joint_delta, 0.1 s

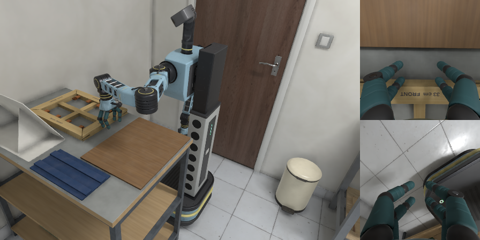R joints 22 32 -118 58 -162 20 130, 149 -281 373, 0 0 -100, -83 56 0, 20, tips 19 -18 131, 19 18 131, -19 18 131, -19 -18 131. L joints 86 119 -90 136 -89 95 107, 228 429 886, -16 0 -99, 0 100 0, 65, tips 19 40 131, 19 -41 131, -19 -40 131, -19 40 131. Torso joints 631. Base. Camera -586 1259 1634, 38 -76 -53, -87 -49 8

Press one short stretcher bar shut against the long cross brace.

R500500500500500500500501t500500500i500500500m500500500r500500500 L495485493491493489506500t500500500i500500500m500500500r500500500 B500500500
